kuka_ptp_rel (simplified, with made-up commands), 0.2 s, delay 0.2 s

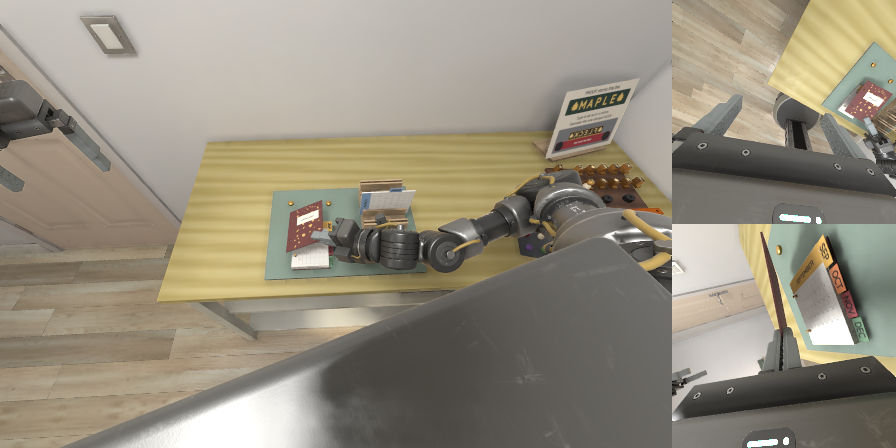R joints 45 47 -102 132 27 -42 -51, 426 -91 904, 64 62 -45, -29 -35 -89, 2. L joints 132 31 -123 100 -75 33 153, 526 277 1161, 0 0 -100, 0 -100 0, 110. Torso joints 772. Base. Head -20 57. Camera 116 -24 1454, 51 -19 -84, -34 -94 0

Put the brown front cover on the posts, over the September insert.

R: PTP_REL {A1 -4.23, A2 -1.00, A3 -0.03, A4 -3.01, A5 4.04, A6 6.33, A7 -4.42}
R: GRIP(0.3)
L: PTP_REL {A1 -0.04, A2 -0.06, A3 -0.03, A4 -0.13, A5 0.00, A6 0.03, A7 -0.07}
